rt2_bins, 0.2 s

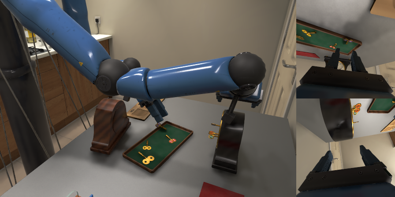R 711 -218 205, 26 72 -64, -94 34 0, 86. L 486 -90 64, 55 -24 -80, 40 92 0, 37. Base. Camera 471 -820 493, -5 90 -44, 100 5 0

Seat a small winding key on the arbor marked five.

0 128 128 128 128 128 128 21 130 127 120 129 131 129 154 128 128 128
